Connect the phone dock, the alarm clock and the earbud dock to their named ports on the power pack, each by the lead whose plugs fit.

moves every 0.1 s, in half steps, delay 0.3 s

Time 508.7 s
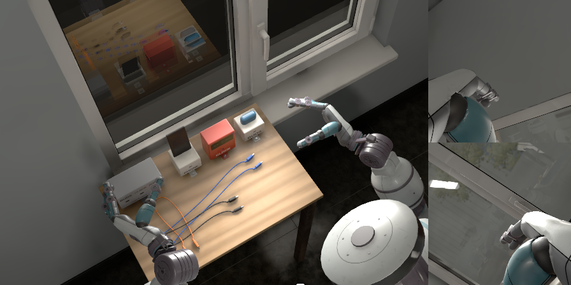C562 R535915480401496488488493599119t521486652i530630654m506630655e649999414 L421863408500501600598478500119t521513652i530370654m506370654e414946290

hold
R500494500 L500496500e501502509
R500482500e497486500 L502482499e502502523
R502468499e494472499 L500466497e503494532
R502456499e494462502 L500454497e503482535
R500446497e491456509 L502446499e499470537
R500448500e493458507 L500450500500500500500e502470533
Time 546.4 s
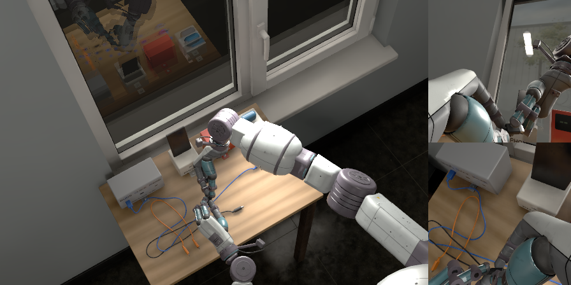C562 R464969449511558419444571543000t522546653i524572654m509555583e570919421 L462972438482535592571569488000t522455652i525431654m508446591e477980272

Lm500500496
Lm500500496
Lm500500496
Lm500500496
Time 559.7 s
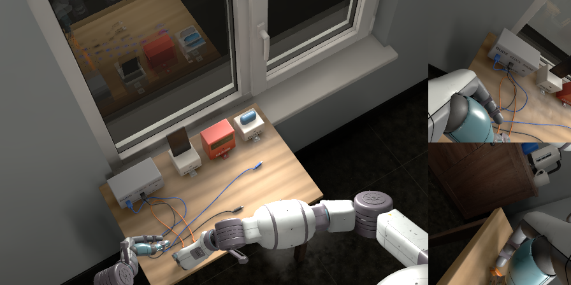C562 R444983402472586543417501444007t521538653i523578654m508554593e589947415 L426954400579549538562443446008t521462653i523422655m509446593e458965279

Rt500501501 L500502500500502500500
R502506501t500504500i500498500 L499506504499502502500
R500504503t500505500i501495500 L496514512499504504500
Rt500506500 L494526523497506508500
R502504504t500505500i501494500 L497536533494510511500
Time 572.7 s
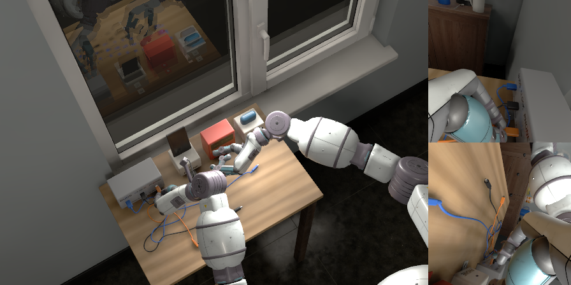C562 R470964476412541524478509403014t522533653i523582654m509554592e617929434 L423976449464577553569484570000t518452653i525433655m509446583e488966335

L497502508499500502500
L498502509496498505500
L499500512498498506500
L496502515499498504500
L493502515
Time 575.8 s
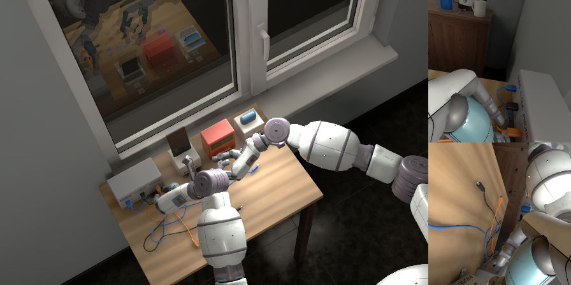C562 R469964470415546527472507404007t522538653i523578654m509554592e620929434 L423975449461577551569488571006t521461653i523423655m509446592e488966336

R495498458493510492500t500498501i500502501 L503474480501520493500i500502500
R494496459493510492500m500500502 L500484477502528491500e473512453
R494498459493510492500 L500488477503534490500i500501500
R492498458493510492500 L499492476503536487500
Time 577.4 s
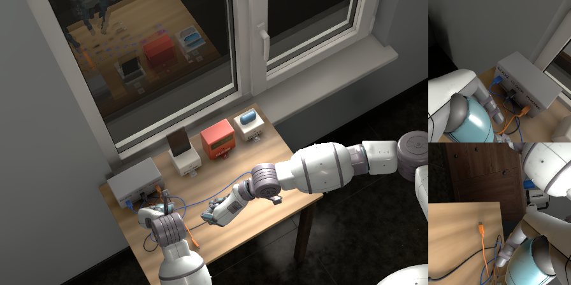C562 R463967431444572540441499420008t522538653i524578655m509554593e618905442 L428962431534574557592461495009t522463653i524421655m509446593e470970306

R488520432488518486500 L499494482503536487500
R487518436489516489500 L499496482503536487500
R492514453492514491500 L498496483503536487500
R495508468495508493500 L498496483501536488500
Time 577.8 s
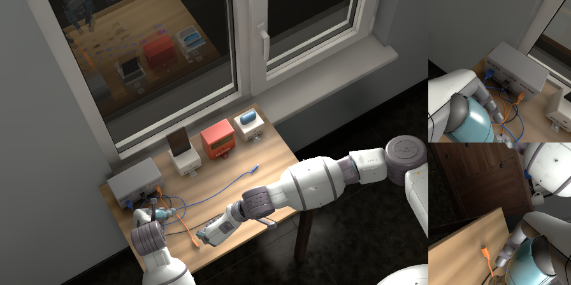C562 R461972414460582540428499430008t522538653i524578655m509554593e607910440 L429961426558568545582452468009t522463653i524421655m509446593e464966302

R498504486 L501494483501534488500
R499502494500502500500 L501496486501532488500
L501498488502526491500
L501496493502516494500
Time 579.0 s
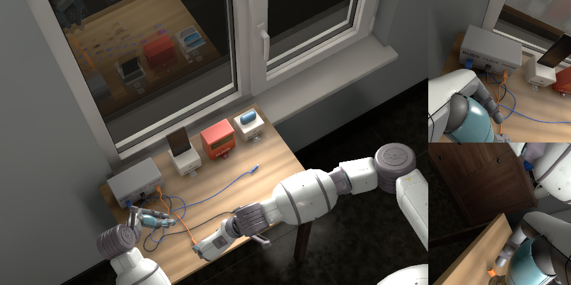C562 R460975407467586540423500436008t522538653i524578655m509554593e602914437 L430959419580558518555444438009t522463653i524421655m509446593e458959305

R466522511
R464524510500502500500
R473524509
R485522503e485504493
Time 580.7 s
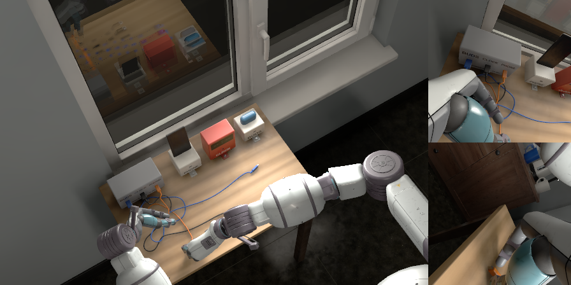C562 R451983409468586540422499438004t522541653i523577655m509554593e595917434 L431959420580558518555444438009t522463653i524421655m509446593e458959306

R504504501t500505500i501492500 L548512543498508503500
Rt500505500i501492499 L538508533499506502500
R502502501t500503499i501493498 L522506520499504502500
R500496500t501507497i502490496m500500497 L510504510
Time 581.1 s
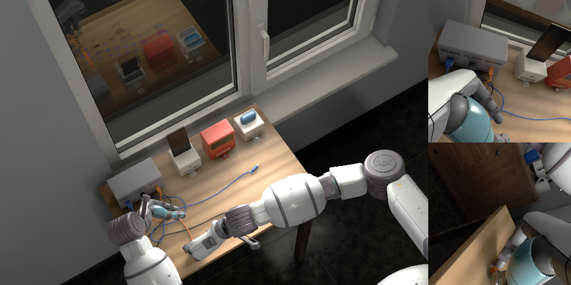C562 R452982409468586540422499438000t522546654i524573656m509554593e595917434 L439961427580559512552443436009t522463653i524421655m509446593e460958311

R497490500t501511496i502488496m500499496
R494480501500498500500t501508497i501492497
R496476502503496500500t501505498i501495498m500500496
R499478507508490499500m500500496
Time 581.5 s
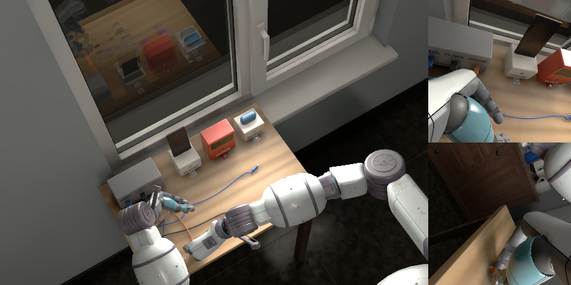C562 R452982409468586540422500438000t521546654i524570656m509554592e595917434 L445962432579560508550443435009t522463653i524421655m509446593e462958315

R503482512514482498500m500500496
R506488518520476498500m500501497
R509490520524472496500
R509492520524470496500
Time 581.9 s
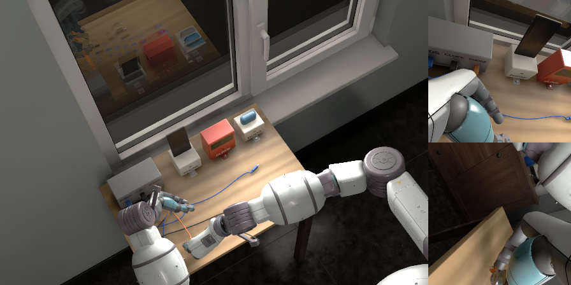C562 R451977410466584541425503433000t521547653i525570655m509554586e594911436 L445962432579560508550443435009t522463653i524421655m509446593e462958315

R508490522524470496500
R509494520522470495500
R508492519522472495500e495460506
R509492520524472496500
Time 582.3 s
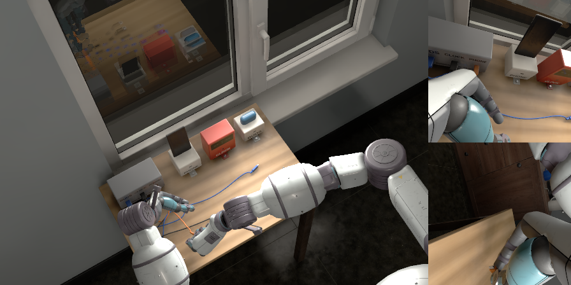C562 R452975414460578547439515422000t522547653i525570655m509555584e594905437 L445962432579560508550443435009t522463653i524421655m509446593e462958315

R509490520524470496500t501506499
R511492521524470496500t501505499
R508492522524472496500
R510494523524472496500
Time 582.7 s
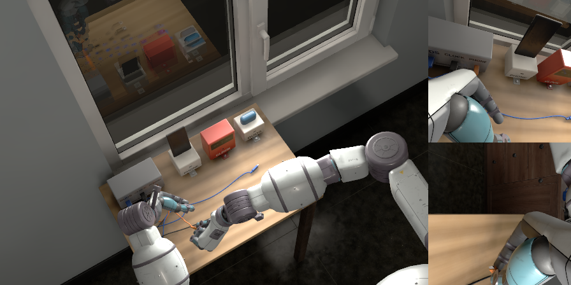C562 R454972420450570551460534415000t522547653i525570655m509555584e594895439 L445962432579560508550443435009t522463653i524421655m509446593e462958315

R510494523524472496500
R509492525524472496500
R509490525524470496500e500470503
R510492523525470494500
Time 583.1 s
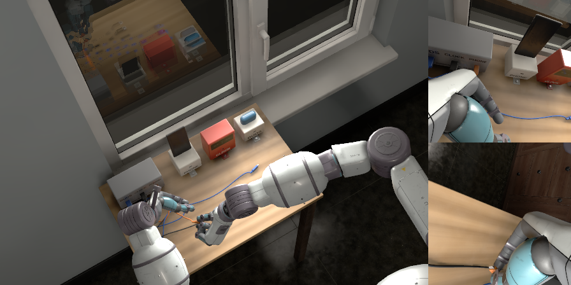C562 R456971424442563551478548415000t522547653i525570655m509555584e595892440 L445962432579560508550443435009t522463653i524421655m509446593e462958315

R510492523525472494500
R510492523524472496500
R510492523524472496500
R508492522524472496500
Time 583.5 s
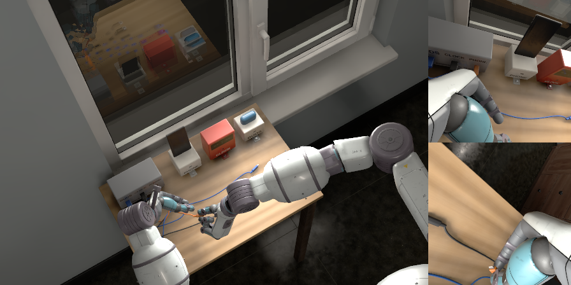C562 R457968429432556548499564423000t522547653i525570655m509555584e596886441 L445962432579560509550443435009t522463653i524421655m509446593e462958315

R507490521522474497500
R505492517517480498500
R504496511510488497500
R502500507504494498500
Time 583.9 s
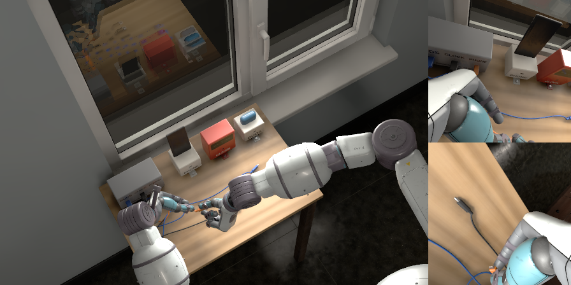C562 R459966433424551542516576437000t522547653i525570655m509555584e597883441 L445962432579560508550443435009t522463653i524421655m509446593e462958315

hold
R500500500
hold
L503500500
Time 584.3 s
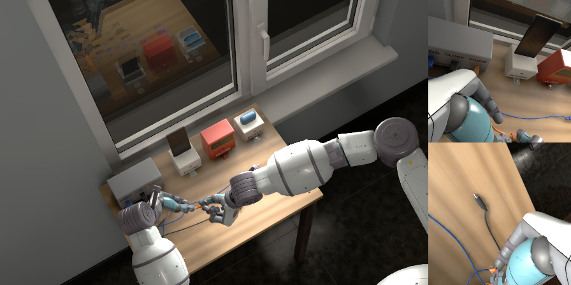C562 R460965436421548537524581446000t522547653i525570655m509555584e598881442 L445962432579560508550443435009t522463653i524421655m509446593e462958315

L504504498500500497500
L507510498502498494500
L511516499502496491500
L517520498502496491500
R500500500502500501500 L518518499501496493500
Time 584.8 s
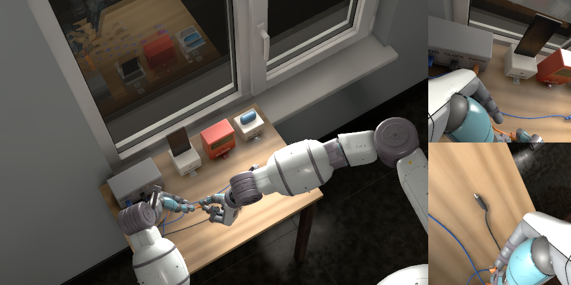C562 R460965436421548537524581446000t522547653i525570655m509555584e598881442 L445962432580560508550443435009t522463653i524421655m509446593e462958315

L517516501501498496500
L512510501
L509506502
hold
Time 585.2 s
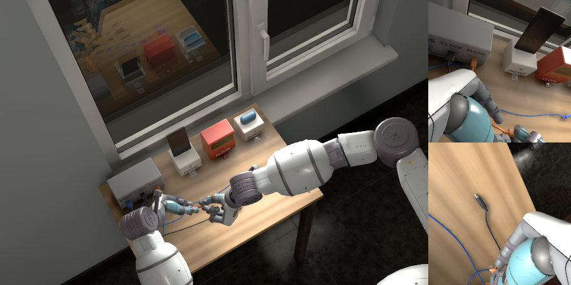C562 R460965436421548538524581446000t522547653i525570655m509555584e598881442 L448966432583555511548440436009t522463653i524421655m509446593e465962313

hold
hold
L501502498t500497500i500502500
L502504497t500496500i500504500
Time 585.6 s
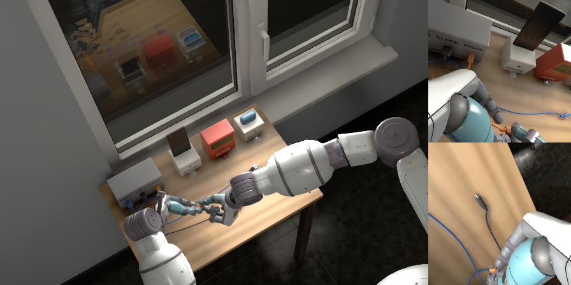C562 R460965436421548538523581447000t522547653i525570655m509555584e598881442 L451967432583554512548441436009t522463653i524421655m509446593e467963313

Lt500496500
Lt500496500i501504500
Lt500496500i501504500
Li500504500
Lt499496500i500504500
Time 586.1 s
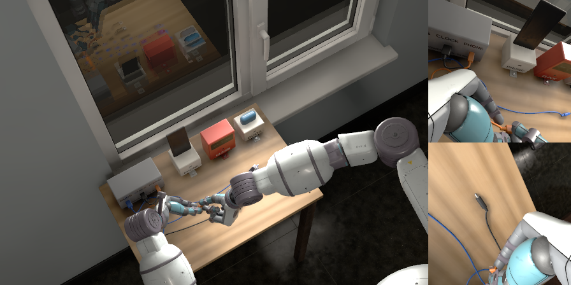C562 R460965436421548538523581447000t522547653i525570655m509555584e598881442 L451968432583554512548440436004t522459653i524425655m509446593e467964313

Lt499496500i500504500
Lt500496500i501504500
Lt501500500i500501500
Rt501504499i500496499 Lt501494498i501506498m500500498
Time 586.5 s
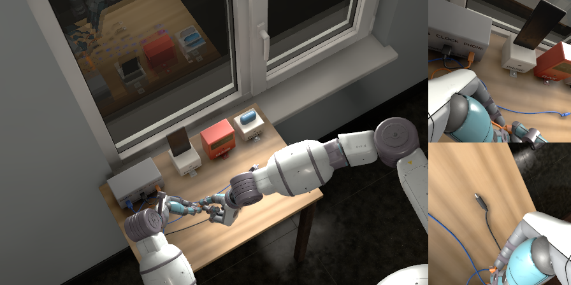C562 R460965436421548538523581447000t522547653i525570655m509555584e598881442 L451968432583554512548440436000t522455653i524429655m509446593e467964313

R500498500t500501500i500499500 L500498500t501488496i502511496m500501496
R500496500t500499500i500501500 Lt501485495i502514495
R500494500 L500494500i502514495m500500496
R500494500t500499500i500501500 L500492500m500500496
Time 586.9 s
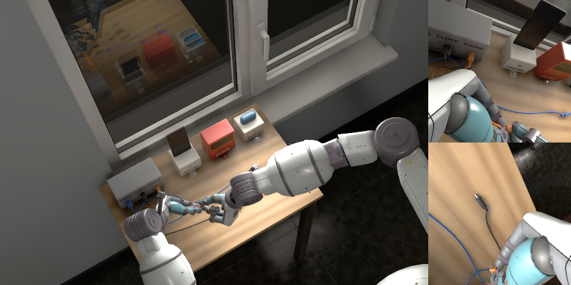C562 R460965436421548538523581447000t522547653i525570655m509555584e598881442 L451968432583554512548440436000t521454653i524431655m509446593e467964313

R501492498t500499500e497488500 L500492500t502486495m500500496
R505490497t500497500i500503500 L500492500t502485495i503514495m500500496
R516484492t500493500i499506500m500500503 L500492500i503515495m500500496
R529478490t500491500i499508499m500500506 L502492501500498500500m500500496
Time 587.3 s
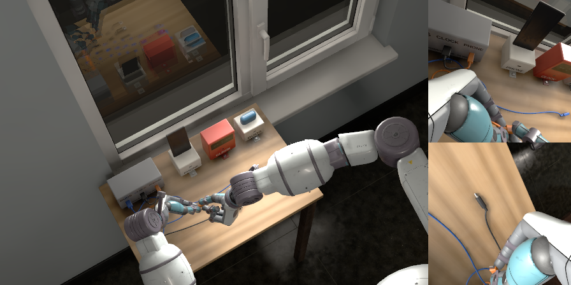C562 R460964436421548538523581447000t521545653i524572656m509555584e598881442 L451967432583554512548440436000t521452653i525432655m509446588e467963313

R538474487t500491500i498508499m500500506 L503494502500496500500m500500496
R544476486497502500500m500499504 L502496504500492503500
R543486504491508505500m500500503 L502502507502482507500m500499498
R537498524485512509500i500501500e558512510 L504506511503472510500
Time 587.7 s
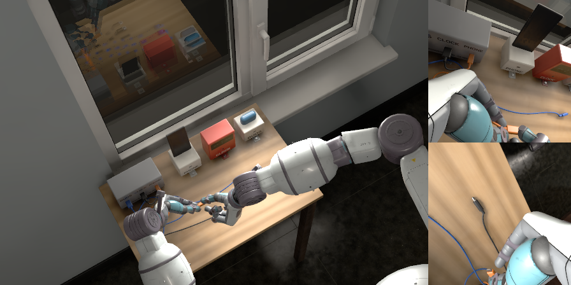C562 R463961434421548538523581447006t521540653i524577655m509555587e601878443 L451965432583554512548440436000t522453653i526432655m509446582e466964313

R534510544479516511500m500500502e564526510 L507508513504468511500
R529514556476520514500e565536508 L508506516504466514500
R530522562475522516500e565546505 L509510515504466514500
R528518561474522517500e562544503 L508506516504466514500
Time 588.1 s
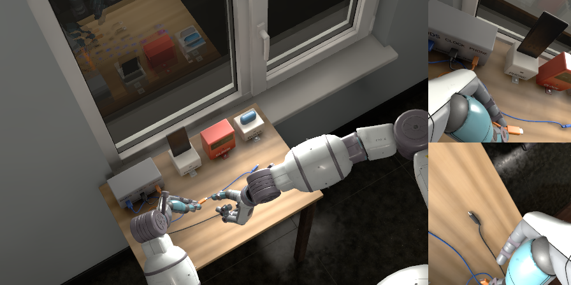C562 R472958435421547539518579441014t521534653i523582655m509554592e612877445 L451966434578558523559443442000t522453653i526433655m509445579e469967311

R530518559474522517500e558544500 L508506516504464514500
R528520561475522516500 L510508516503464512500
R528518561475522516500 L510506516503466512500
R530520562475522516500 L509510517504466514500
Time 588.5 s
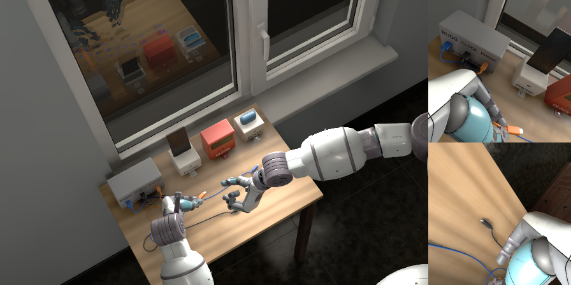C562 R479961448422546543498567426014t521534653i523583655m509554593e625886446 L452967438564564543577452458000t522453653i526433655m509445579e475973307

R530518562476522517500 L509510517504464514500
R528518561476522517500e543548488 L511510519504464514500
R528518561475522516500e537548486 L511510519502466514500
R527518560475522516500e534552483 L511510519502466514500e522504515
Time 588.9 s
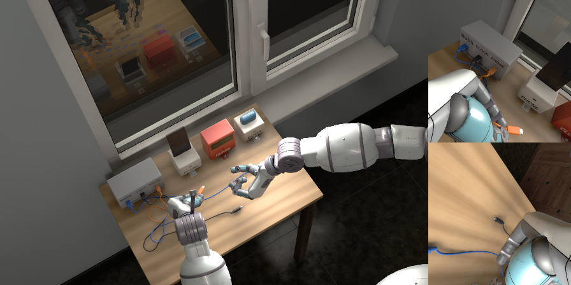C562 R486965461425546547478550416014t521534653i523583655m509554593e637896445 L453969442544567560590461479000t522453653i526433655m509445579e483978307

R527520560476522517500e532556482 L511510519503464512500e504500511
R527518560476522517500e528556481 L509510520504464514500e496494515
R528516561475522516500e523554480 L511510521504466514500e497490520
R530518562475522516500e519552479 L511510521503466512500e493486528
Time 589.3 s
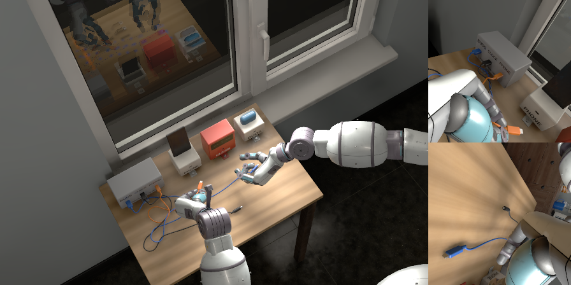C562 R493970476428547551457527414014t521534653i523583655m509554593e646910441 L454971447517569571596472505000t522453653i526433655m509445579e491981310

R528520558476522517500e516550480 L509512520503464512500e497484536
R525516555479520517500 L508508522504464514500e496480540
R518512542484516510500 L511510521503466512500e500478546
R513508526489510507500 L508510522503466512500e516482554
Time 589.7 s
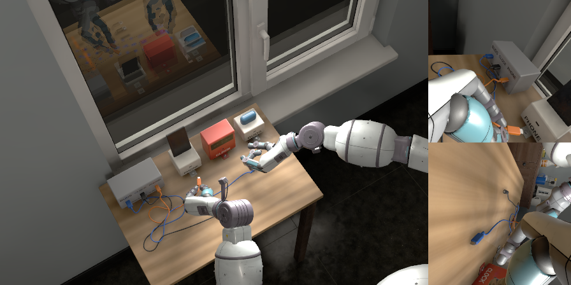C562 R499973488431549553443508418014t521534653i523583655m509554593e649918438 L455973451494567574594479526000t522453653i526433655m509445579e490979314

R505504509 L507510523503466512500e534486557
R502502504499502502500 L507510523501470511500
L500508526501478508500
L493510525501488506500
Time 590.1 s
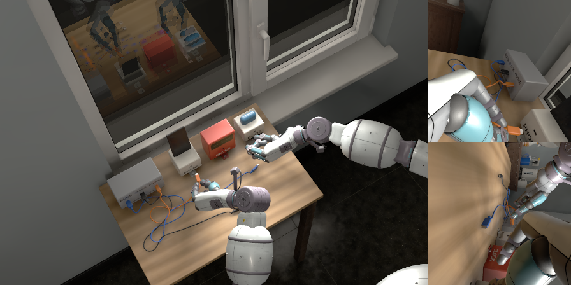C562 R503976497433550555433492426014t521534653i523583655m509554593e651926435 L455975456465562570584488553000t522453653i526433655m509445579e493974327

L492506519500494503500
L494504513
hold
hold
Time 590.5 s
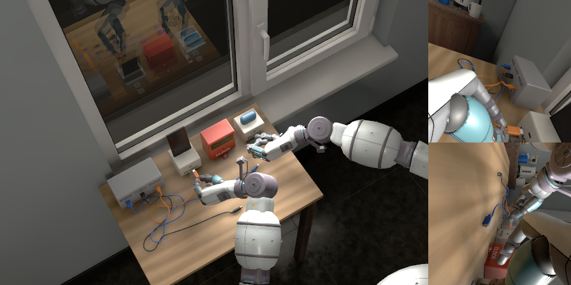C562 R503976498433550555433491426014t521534653i523583655m509554593e651926435 L455977461452559565577492564000t522453653i526433655m509445579e498971335

hold
hold
L497500500501500493500
L497500500500498484500
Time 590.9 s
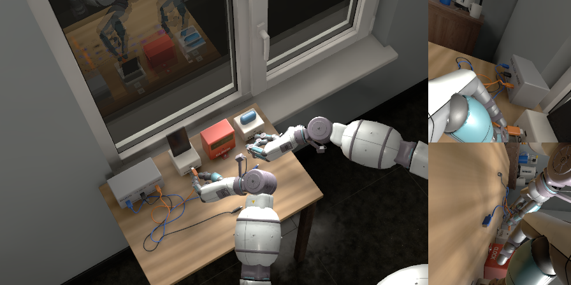C562 R503976498433549555433491426014t521534653i523583655m509554593e651926435 L454977462452560564576492564000t522453653i526433655m509445579e498971336

L498500503501498480500
L498500506499498482500
L495500506499498489500
L495500506499498494500
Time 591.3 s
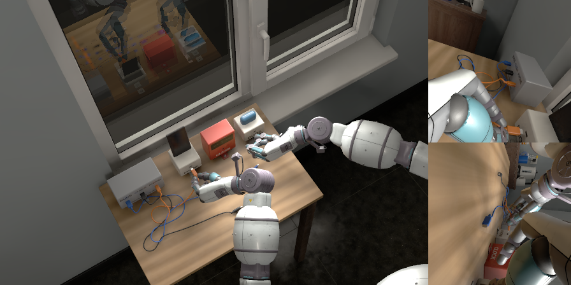C562 R503976498433549555433491426014t521534653i523583655m509554593e651926435 L454977462456563564575487565000t522453653i526433655m509445579e498971336

hold
hold
L500500500
hold
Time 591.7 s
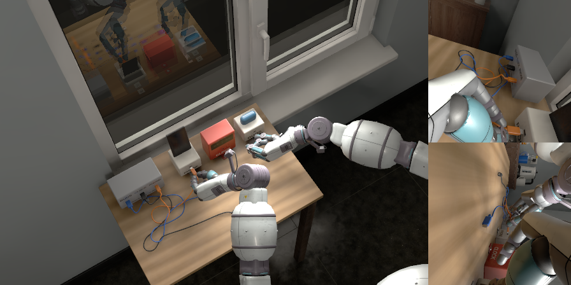C562 R503976498433550555433491426014t521534653i523583655m509554593e651926435 L453977464460566563573481566000t522453653i526433655m509445579e500969339

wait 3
L500500503
L499500504
L497500508
L495500509e492492507
L497500508
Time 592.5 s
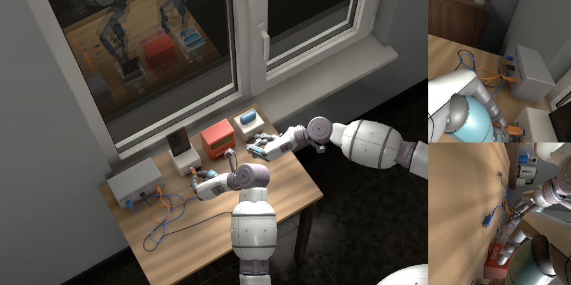C562 R503976498433549555433491426014t521534653i523583655m509554593e651926435 L453977464460566563573481566000t522453653i526433655m509445579e500969339

L495500506
hold
hold
hold
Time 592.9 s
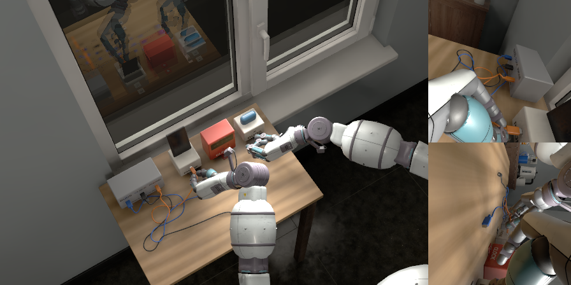C562 R503976497433549555433491426014t521534653i523583655m509554593e651926435 L452977465460566563573481566000t521452653i526432655m509445579e499968341

L497500508
hold
L495500509
L493500512
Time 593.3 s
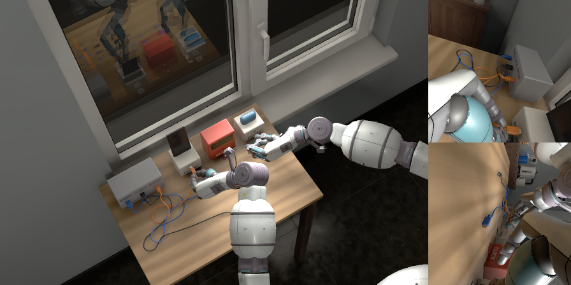C562 R503976497433549555433491426014t521534653i523583655m509554593e651926435 L452977465460566563573481566000t520452653i526432655m509445579e499968341

L493500515
L495500516
L495500516
L495502516
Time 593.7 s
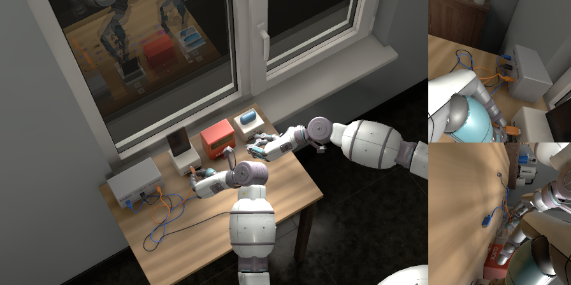C562 R503976497433549555433491426014t521534653i523583655m509554593e651926435 L452977466460567563573481566000t519451652i526432655m509445579e499967341

L495502516
hold
hold
hold
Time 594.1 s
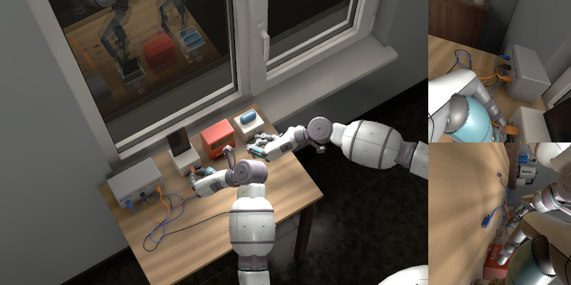C562 R503976497433549555433491426014t521534653i523583655m509554593e651926435 L451977467460567563572481566000t518450652i525431655m509445579e499967342

L497504510t504490497i501513495m500499499
L498504506t504492498i501511496
L499502502t504493499i501510497
L501502498t504494499i502509498
L502502497t503495499i501508498
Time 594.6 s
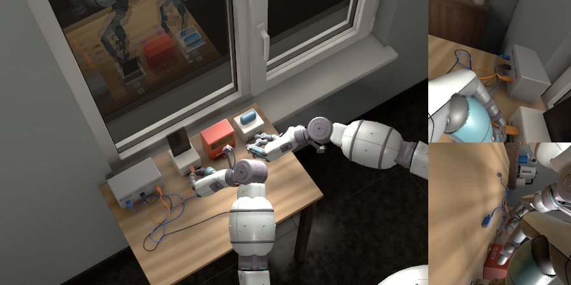C562 R503976497433549555433491426014t521534653i523583655m509554593e651926435 L452977467460567563572481566000t518450652i525431655m509445579e499967342

L501502496t503494498m500500501
hold
Lm500500502
Lm500501502
